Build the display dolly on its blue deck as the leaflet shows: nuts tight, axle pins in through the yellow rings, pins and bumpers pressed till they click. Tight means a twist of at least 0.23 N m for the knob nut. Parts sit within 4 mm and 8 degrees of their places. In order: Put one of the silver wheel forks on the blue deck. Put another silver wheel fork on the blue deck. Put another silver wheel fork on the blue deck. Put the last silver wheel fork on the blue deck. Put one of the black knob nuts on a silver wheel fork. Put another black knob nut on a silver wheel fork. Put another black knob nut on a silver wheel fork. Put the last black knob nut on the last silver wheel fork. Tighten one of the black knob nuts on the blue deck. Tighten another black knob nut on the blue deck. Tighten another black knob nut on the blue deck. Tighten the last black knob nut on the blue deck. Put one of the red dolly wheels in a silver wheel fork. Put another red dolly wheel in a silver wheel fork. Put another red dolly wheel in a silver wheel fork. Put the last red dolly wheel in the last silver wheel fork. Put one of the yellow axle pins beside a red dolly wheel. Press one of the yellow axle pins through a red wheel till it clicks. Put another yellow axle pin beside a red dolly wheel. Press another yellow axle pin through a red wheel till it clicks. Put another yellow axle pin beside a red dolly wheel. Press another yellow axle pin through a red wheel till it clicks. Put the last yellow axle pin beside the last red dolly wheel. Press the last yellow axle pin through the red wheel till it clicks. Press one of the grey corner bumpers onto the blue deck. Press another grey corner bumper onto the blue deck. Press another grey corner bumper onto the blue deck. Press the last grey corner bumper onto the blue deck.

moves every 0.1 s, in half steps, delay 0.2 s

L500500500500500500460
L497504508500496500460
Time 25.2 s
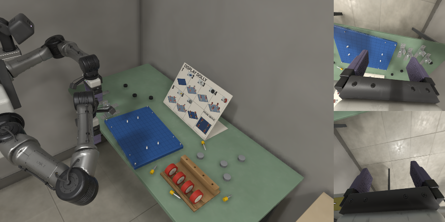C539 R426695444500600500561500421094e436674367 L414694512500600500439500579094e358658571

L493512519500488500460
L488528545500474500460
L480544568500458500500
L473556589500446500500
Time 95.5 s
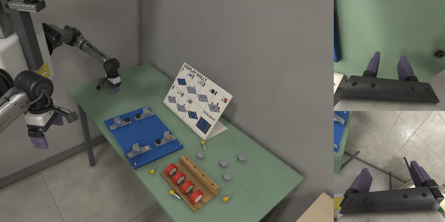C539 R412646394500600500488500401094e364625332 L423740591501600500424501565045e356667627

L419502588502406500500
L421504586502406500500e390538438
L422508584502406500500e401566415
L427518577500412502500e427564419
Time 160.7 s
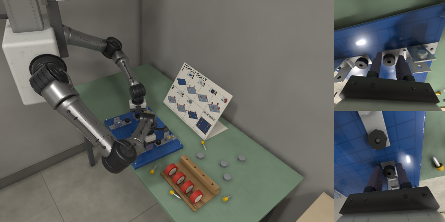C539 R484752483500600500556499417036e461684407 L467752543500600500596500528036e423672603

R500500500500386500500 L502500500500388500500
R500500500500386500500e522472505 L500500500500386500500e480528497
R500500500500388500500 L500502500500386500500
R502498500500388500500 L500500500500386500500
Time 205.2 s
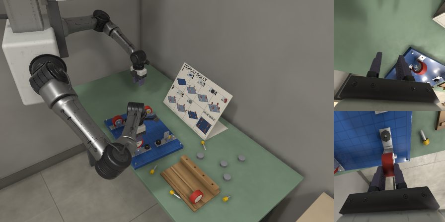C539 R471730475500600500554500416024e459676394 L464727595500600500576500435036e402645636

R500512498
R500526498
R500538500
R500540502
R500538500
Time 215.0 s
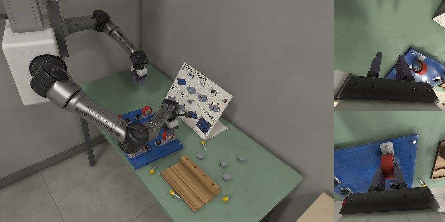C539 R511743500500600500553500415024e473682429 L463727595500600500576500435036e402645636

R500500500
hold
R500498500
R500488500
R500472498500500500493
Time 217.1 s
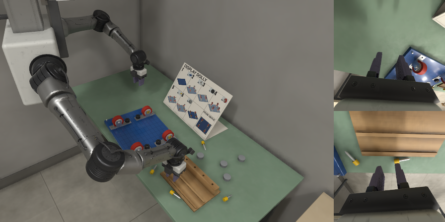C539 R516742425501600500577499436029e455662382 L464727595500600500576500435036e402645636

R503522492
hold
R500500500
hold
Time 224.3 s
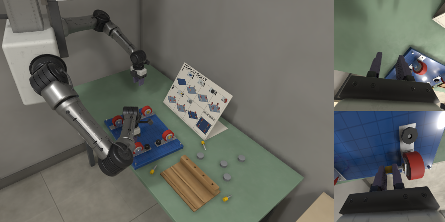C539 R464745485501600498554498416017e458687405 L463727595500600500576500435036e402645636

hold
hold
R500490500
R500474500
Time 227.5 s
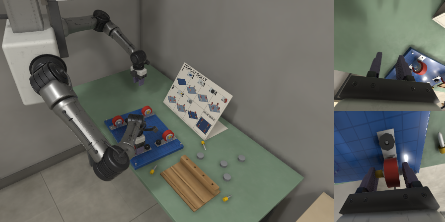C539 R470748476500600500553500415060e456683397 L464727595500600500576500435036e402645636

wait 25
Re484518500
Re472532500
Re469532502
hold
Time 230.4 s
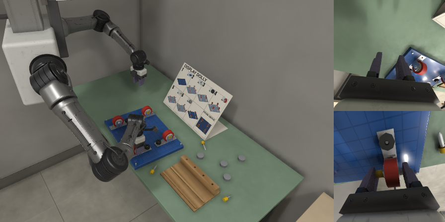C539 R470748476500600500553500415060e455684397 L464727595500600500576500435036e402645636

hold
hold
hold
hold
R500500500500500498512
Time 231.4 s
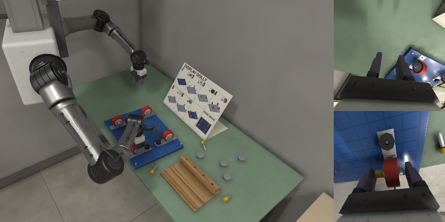C539 R470748476500600500554500416072e451688397 L463727595500600500576500435036e402645636

R500492500
R500476500
R500458500500502500500
R500440498500506500500
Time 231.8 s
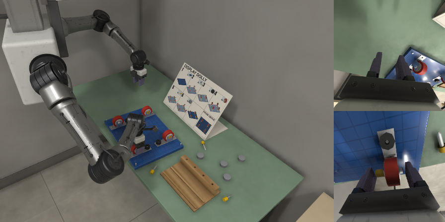C539 R470747476500600500554500416072e451688397 L463727595500600500576500435036e402645636

R508438489500524500460
R518452474500558500500
R523474463500586500500
R524496459500598500500
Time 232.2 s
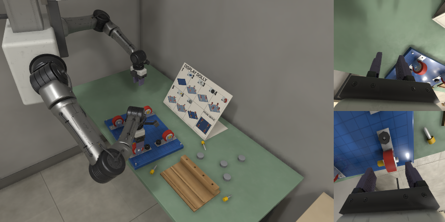C539 R471735474500600500542500409072e452684395 L464727595500600500576500435036e402645636

R526510459500600500500
R528514459500600500500
R528514457500600500500
R526514457500600500500
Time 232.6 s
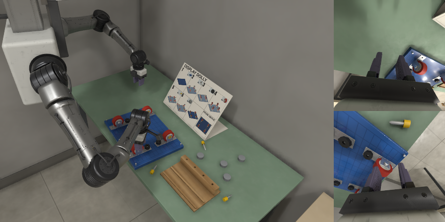C539 R478735464500600500462500408034e446683389 L463727595500600500576500435036e402645636

R526516457500602500500e478502485
R526516459500602500500e480504487
R528516459500600500500e479508489
R526520459500600500500e477512493
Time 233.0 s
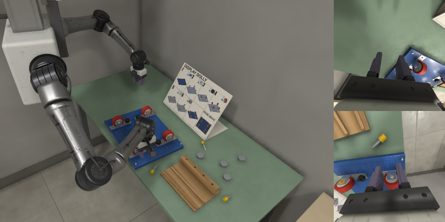C539 R483738456500600500413500451032e442684386 L463727595500600500576500435036e402645636

R526526459498596500500
R523538465498588500500
R518546474500568498500
R508544485500538498500
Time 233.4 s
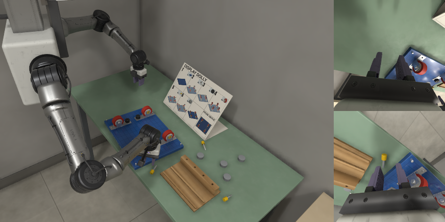C539 R489744447499600500404499529032e436688385 L464727595500600500576500435036e402645636

R503532492500516500500e484522512
R502514498
hold
hold
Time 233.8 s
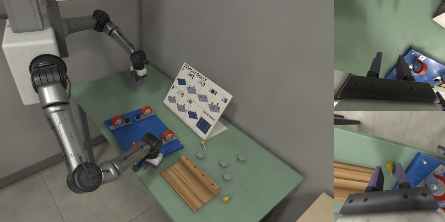C539 R490751444499600500411499546032e433692387 L463727595500600500576500435036e402645636

hold
R500512500
R502524500498498498500
R500532500
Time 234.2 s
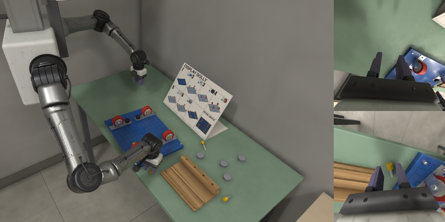C539 R490751444500600500411500546032e433692387 L464727595500600500576500435036e402645636

R500536500
R500534498
R500526498
R500514500
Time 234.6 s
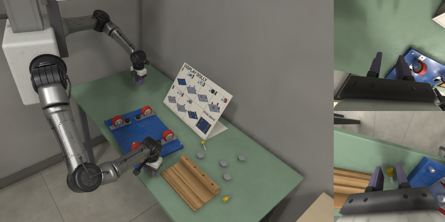C539 R490758444500600500411501545032e432695389 L463727595500600500576500435036e402645636

hold
hold
R500500500500500500483
hold
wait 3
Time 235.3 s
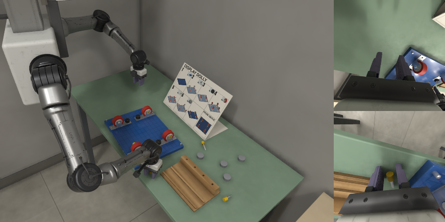C539 R490761444500600500411501545032e432696390 L464727595500600500576500435036e402645636

hold
hold
hold
R500484500
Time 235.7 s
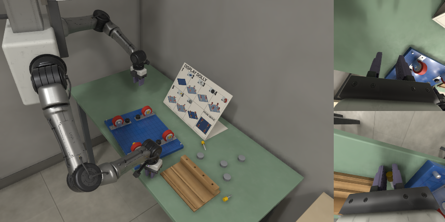C539 R490761444500600500411501545017e432696390 L463727595500600500576500435036e402645636

R500464500
R500438502500496500500
R497422506500492500500
R492414513500484500500
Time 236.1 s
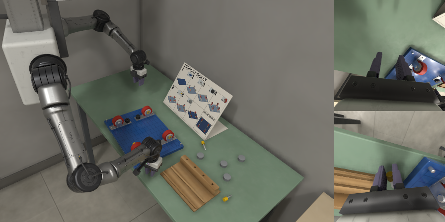C539 R490756444500600500411501545017e432695389 L463727595500600500576500435036e402645636

R485418522500474502500e524468485
R477428537500456502500
R469442550500440502500
R459466563500424502500
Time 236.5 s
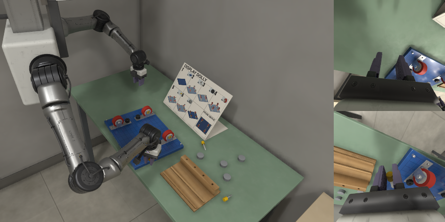C539 R488738448501600499405501530017e435689385 L463727595500600500576500435036e402645636

R454486572500414500500
R453496574500410500500
R453498576500408500500
R453500576500410500500
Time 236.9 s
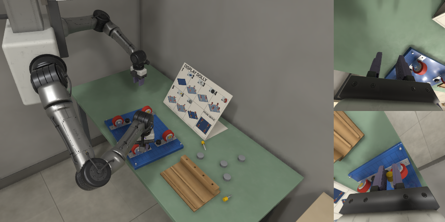C539 R479731462501600499404501472017e441688388 L464727595500600500576500435036e402645636

R453500574500410500500
R451500574500408500500e533514553
R453500574500410500500e536512558
R453500576500410500500e534514563
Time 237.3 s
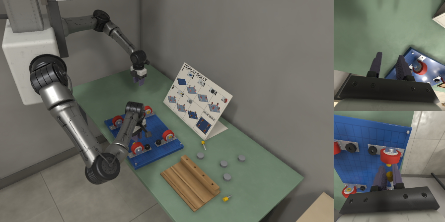C539 R469731478502600500443501418017e447692398 L463727595500600500576500435036e402645636

R451500576500410500500e531514567
R451500576500408500500e530510571
R453500576500408500500e530508573
R453498576500410500500e530504577
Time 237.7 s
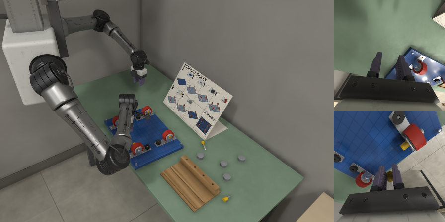C539 R458731495502600500508500400017e454695412 L464727595500600500576500435036e402645636

R451500576500410500500e529500579
R451500574502410500500e529496581
R451500574502408500500
R453498574500408500500
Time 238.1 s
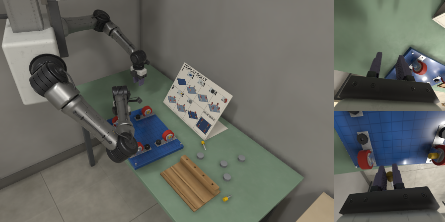C539 R448731511502600502569500428017e461696428 L464727595500600500576500435036e402644636

R453498576500410500500
R451500576502410500500
R451506574502410500500
R454520568500416502500
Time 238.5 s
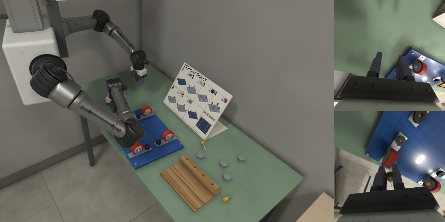C539 R438731527501600503599500488017e466694448 L464727595500600500576500435036e402645636

R459536563500424502500
R472554544502446500500
R485566524502468500500
R493558507
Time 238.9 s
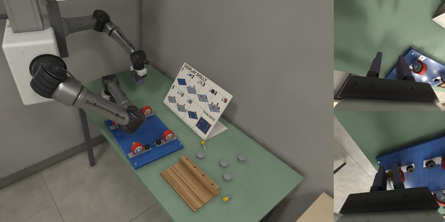C539 R428737542498600503589500545017e466691466 L464727595500600500576500435036e402645636

R498538502
R500518500500500500500
hold
hold
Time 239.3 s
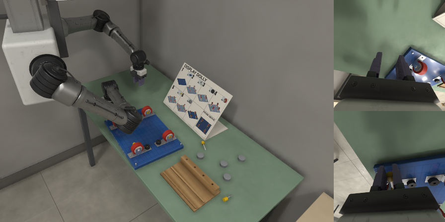C539 R427748544498600503585500553017e463694469 L463727595500600500576500435036e402645636

hold
R503500496500500500491
R505500493500500498491
R510500487500500498491
R510500485
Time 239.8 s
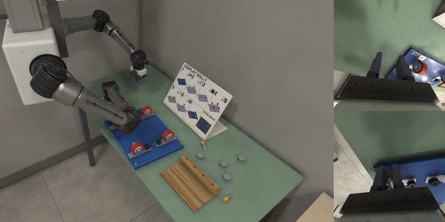C539 R427748543498600503584500554017e463694469 L463727595500600500576500435036e402645636

R510500485
R510500485
R508500485
R508500489
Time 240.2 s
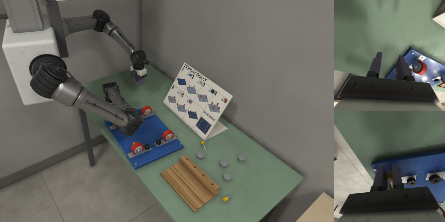C539 R429748540499600503584500554017e464694465 L463727595500600500576500435036e402645636

R505500493
R503500494498500500500
hold
hold
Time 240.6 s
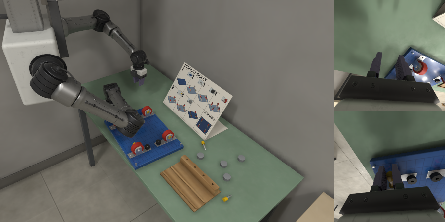C539 R431748538499600503584500554017e465693463 L463727595500600500576500435036e402645636

R502500498498500500514
hold
hold
hold
R500498500500500500540
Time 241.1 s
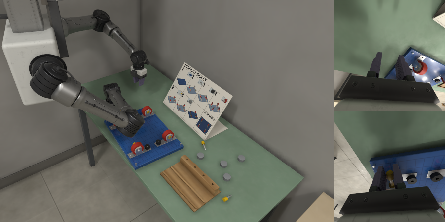C539 R431748538498600502584500554030e465693463 L464727595500600500576500435036e402645636

R498486500500500500540
R500470500500502500540
R502450500500506500540
R503442496500516500537e516480500
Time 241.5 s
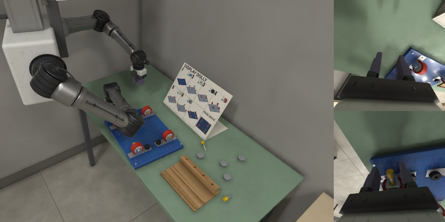C539 R431746538499600502584500554053e465693463 L463727595500600500576500435036e402645636

R505456491500546500500
R510480485498574500500
R511496481498588500500
R511500479498592500500
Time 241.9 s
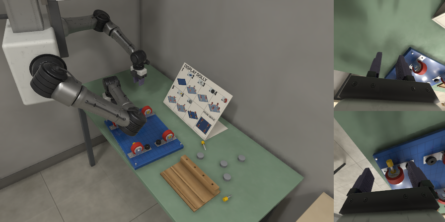C539 R432736536499600502597500525093e466692461 L464727595500600500576500435036e402645636

R513500480498594500500
R513500482498594500500
R511502481500592500500
R511504481500588500500
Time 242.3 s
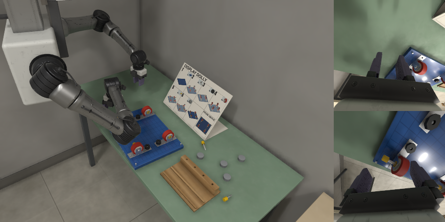C539 R434735533500600501593500464094e462698456 L464727595500600500576500435036e402645636

R508516485498570502500
R505530491498546502500e478518485
R503540496500524500500
R502546498
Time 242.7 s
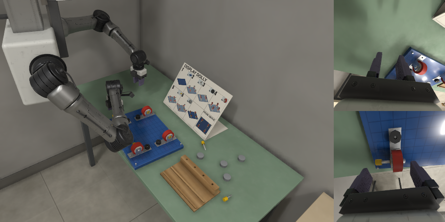C539 R436738529500600500559500419094e454705451 L463727595500600500576500435036e402645636

R500542500
R500534500500498500479
R503518496
R505506493500500500471
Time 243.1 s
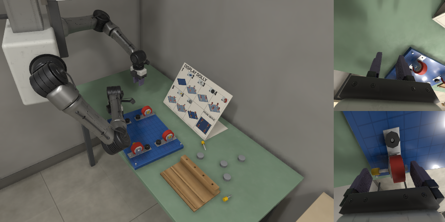C539 R437747529500600500553500415094e451708449 L463727595500600500576500435036e402645636

R505500493
R505500493500500500460
R508500489500500500460
R508500485500500498460
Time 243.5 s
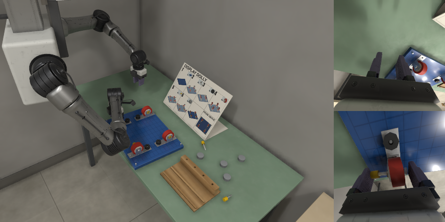C539 R437748528500600500554501416078e450708447 L463727596500600500576500435036e402645636

R506500489498500498460
R500500498498500500460
R500500500498500500460
R500500500500500500460
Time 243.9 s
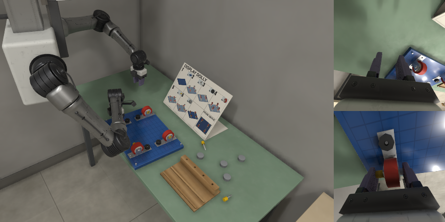C539 R438748526500600501553500415060e451708445 L464727595500600500576500435036e402645636

R500500500500500500460
hold
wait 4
R500500500498500500512 L500492500500488500500
R500498500 L500484500500472500500e500488502
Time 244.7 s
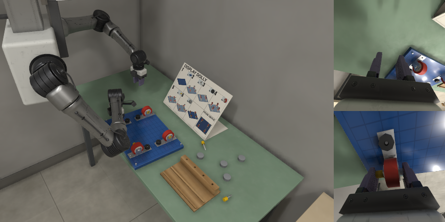C539 R438748526500600501553501415060e451708445 L464727595500600500576500435036e402645636

R500486500 L500486500500446500500e500490502
R500468500 L500492500500420500500e498500502
R502448498 L500500500500406500500e496508501
R505436491e526478502 L500504500500408500500
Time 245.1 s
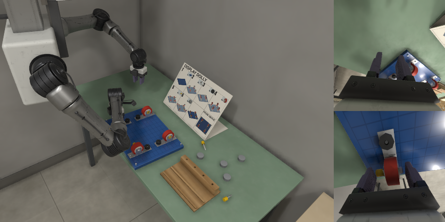C539 R438746526500600500553500415072e451707445 L463725595500600500591500459036e402643636

R521430465e554454475 L500512500500432500500
R539432437e572428445 L502516500500460500500
R550444420e559430423 L502512498500482500500
R548458420 L500504498
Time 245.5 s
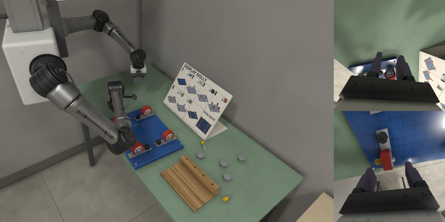C539 R441732521500600500553500415072e458702444 L463726595500600500599500516036e402645636

R532486442
R519508468
R508510489
R502504498
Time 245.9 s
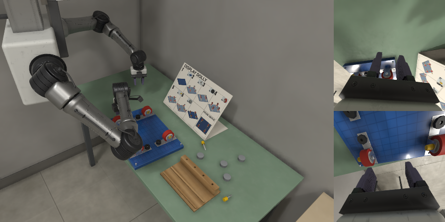C539 R450726507500600500553500415072e466691428 L464727595500600500598500521036e402646636

hold
hold
R500500500
B507502500
B518505499
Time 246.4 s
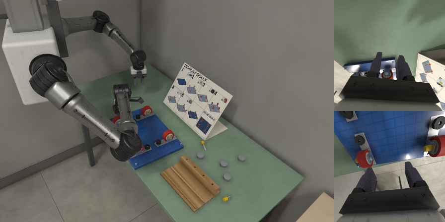C539 R450727506500600500553500415072e465690426 L464727595500600500598500520036e402646636

L505498505500500500500 B531509499
L507496505 B543513499
B552515499
B557516499
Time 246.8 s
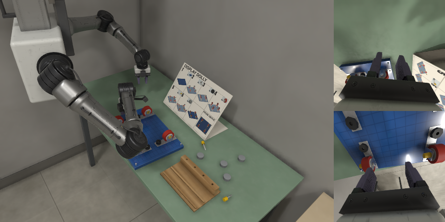C539 R458727511500600500553500415072e471690430 L471727601500600500598500520036e408646640

B560517499
B560518499
B556517499
B550514499
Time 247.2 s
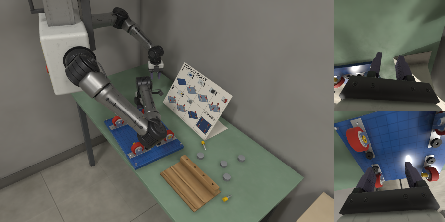C539 R479727527500600500553500415072e490690445 L492727616500600500598500520036e428646655

B541512499
B530509499
B517505499
hold
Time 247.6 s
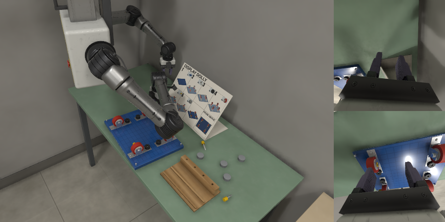C539 R496727540500600500553500415072e508690459 L510727629500600500598500520036e446646669

hold
hold
hold
hold
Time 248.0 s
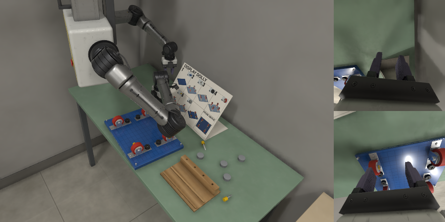C539 R497727542500600500552500415072e512690462 L511727630500600500598500519036e450646672

hold
hold
Re506494501
Re518478501
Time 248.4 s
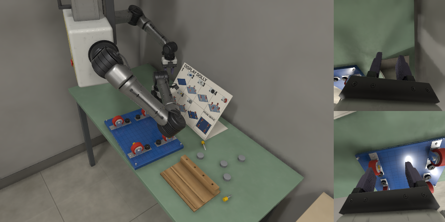C539 R497727542500600500552500415072e511690462 L511727631500600500598500519036e450646672

Re528464502
Re532460504
Re526468504
hold
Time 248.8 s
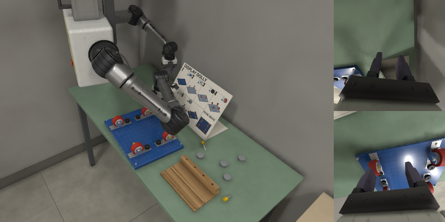C539 R497727542500600500552500415072e517684462 L512727631500600500598500519036e450646672

hold
hold
R509502493500508502460
R522506485497520504460
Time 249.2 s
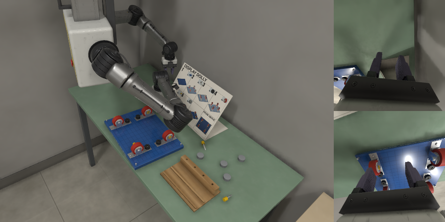C539 R497727542500600500552500415072e518682463 L511727631500600500598500519036e450646672

R543510470497538508460
R563514456496554512500
R582518445496570514460
R593522438498580516467e483480433
